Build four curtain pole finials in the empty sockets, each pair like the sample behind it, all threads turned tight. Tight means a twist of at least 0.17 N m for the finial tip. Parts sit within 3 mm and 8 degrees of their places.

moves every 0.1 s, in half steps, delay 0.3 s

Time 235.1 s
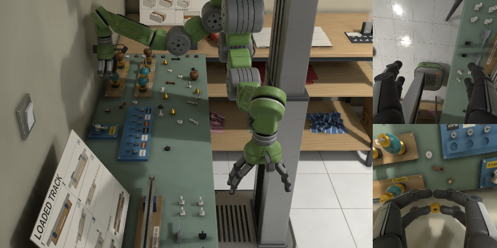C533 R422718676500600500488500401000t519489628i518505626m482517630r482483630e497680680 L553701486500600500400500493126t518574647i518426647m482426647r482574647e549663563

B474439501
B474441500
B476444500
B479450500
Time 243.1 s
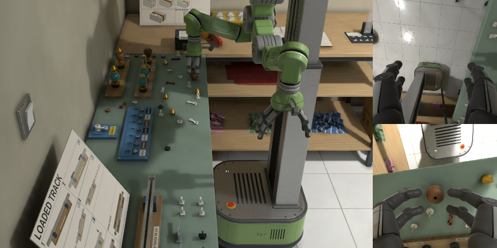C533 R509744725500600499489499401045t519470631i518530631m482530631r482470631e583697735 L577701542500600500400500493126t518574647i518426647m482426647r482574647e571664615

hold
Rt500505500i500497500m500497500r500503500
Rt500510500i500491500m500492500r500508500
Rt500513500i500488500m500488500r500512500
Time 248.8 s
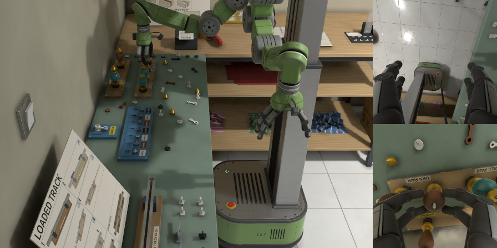C533 R451735741500600499489499401034t518473630i518523630m482522630r482475631e526687736 L577701542500600500400500493126t518574647i518426647m482426647r482574647e571664615

hold
hold
hold
R502484500
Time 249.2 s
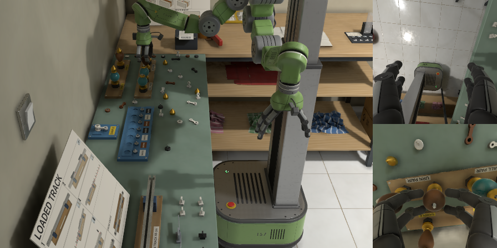C533 R451735741500600499489499401036t518474631i518526630m482526630r482474631e526687736 L577701542500600500400500493126t518574647i518426647m482426647r482574647e571664615

R506466496t500502500i500498500m500498500r500502500
R518454488500504500500t500503499i500497499m500497499r500504499
R536456476500508500500t500501500i500498500m500498500r500502500
R556472459500512500500t500502499i500498499m500498499r500502499
R573494445500516500500t500500501i500500501m500500501r500499501
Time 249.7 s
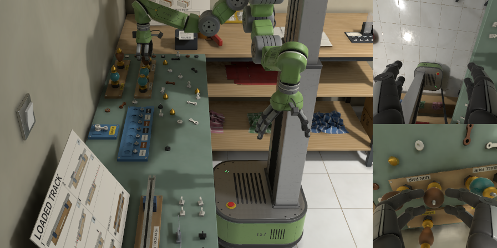C533 R451730740500600499488499401034t518475631i518525630m482525630r482475631e527686736 L577700542500600500400500493126t518574647i518426647m482426647r482574647e571664615

R583510439500518498500r500499500
R585518437500518498500
R585522437498518498500t500499500
R585524437498518498500
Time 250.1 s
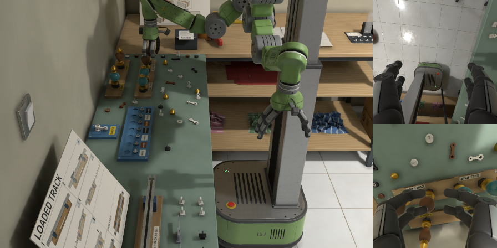C533 R463726731499600500479499402031t518477631i518524630m482524630r482476630e538690732 L577701542500600500400500493126t518574647i518426647m482426647r482574647e571664615

R585522437500518498500
R585524437500518498500
R583522437498518498500
R583522439498516500500
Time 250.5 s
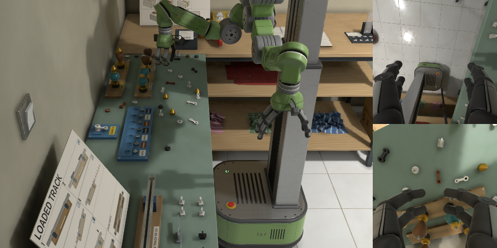C533 R481730717499600500466499406032t518476631i518524631m482524631r482476630e554695730 L577701542500600500400500493126t518574647i518426647m482426647r482574647e571664615

R581522441498516500500
R573520447498516498500
R556516459498512498500
R540510472498508498500
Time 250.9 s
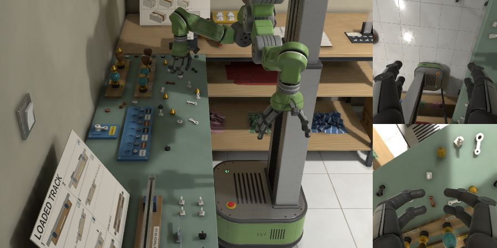C533 R498735704499600500455499411032t518476631i518524631m482524631r482476630e567698732 L577701542500600500400500493126t518574647i518426647m482426647r482574647e571664615

R520506486
hold
R500500500500500500500
hold
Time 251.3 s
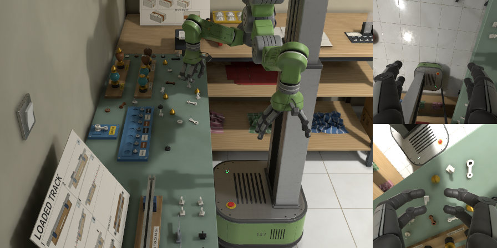C533 R508737696500600500448499415032t518476631i518524631m482524631r482476630e571699734 L577701542500600500400500493126t518574647i518426647m482426647r482574647e571664615

hold
R500516502
R500534500
R500550500
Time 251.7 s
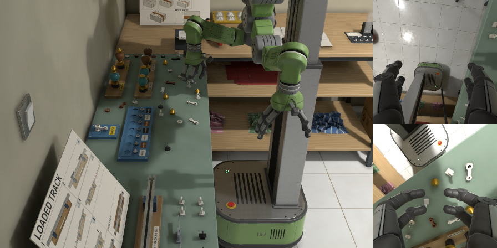C533 R509738695500600500448500415032t518476631i518524631m482524631r482476630e571699734 L577701542500600500400500493126t518574647i518426647m482426647r482574647e571664615

R500556502
R500548502
R500532502
R502516502
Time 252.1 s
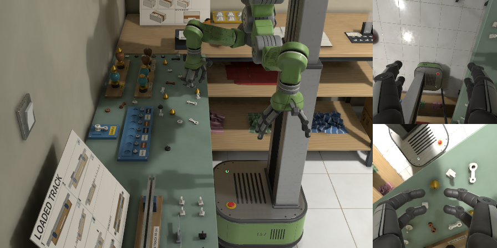C533 R508745695500600500448500415032t518476631i518524631m482524631r482476630e572700735 L577701542500600500400500493126t518574647i518426647m482426647r482574647e571664615

hold
hold
Rt500503500i500497500m500497500r500503500
Rt500506500i500495500m500495500r500508500
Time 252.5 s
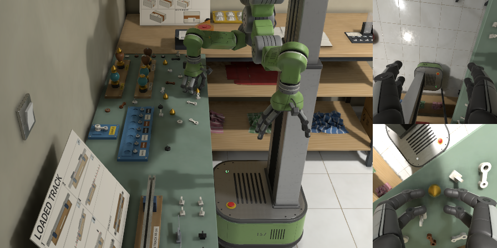C533 R508752695500600500448500415032t518476631i518524631m482524631r482476630e573700736 L577701542500600500400500493126t518574647i518426647m482426647r482574647e571664615

Ri500495500m500495500r500510500
Ri500495500m500495500r500505500
Rt500502500i500495500m500495500r500505500
Rt500502500i500495500m500495500
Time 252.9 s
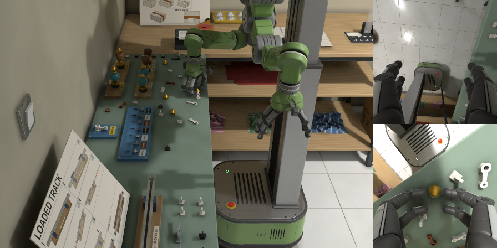C533 R508751695500600500448499415024t518480631i518520631m482520631r482482630e573700736 L577701542500600500400500493126t518574647i518426647m482426647r482574647e571664615

Rt500503500i500499500r500502500
Rt500500499i500497498m500498499r500501499
Rt500502497i500494496m500496497r500504497
Rr500504498
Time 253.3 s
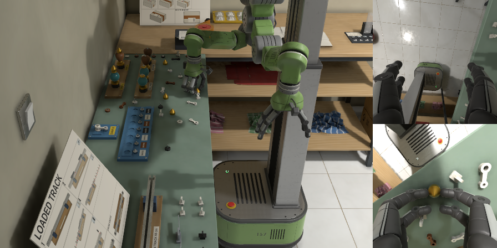C533 R508751695500600500448499415019t518482631i518517631m482515631r482486630e573700736 L577701542500600500400500493126t518574647i518426647m482426647r482574647e571664615

Rt500504498i500493498m500496498r500505498
hold
Rr500502500
Ri500494498
